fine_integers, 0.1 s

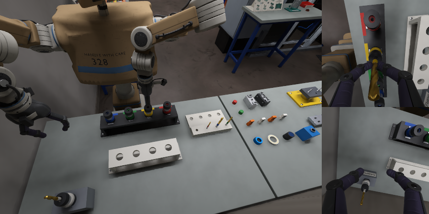R 418 -210 291, 0 0 -100, -21 98 0, 50, tips 0 -34 146, 0 33 147. L 273 126 196, -1 0 -100, 100 -4 -1, 8, tips 0 12 146, 0 -13 146. Base. Camera 702 96 738, -58 13 -81, 19 98 2
41775,-21010,29112,-3254,31243,46,4974,0,-3352,14598,0,3282,14653,27304,12597,19646,-22536,-21743,58,754,0,1159,14567,0,-1255,14633,0,0,0

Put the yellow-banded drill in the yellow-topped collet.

41767,-20994,29119,-3255,31243,26,5023,0,-3401,14601,0,3336,14655,27273,12620,18535,-22545,-21759,44,0,0,212,14181,0,119,14040,0,1,-2
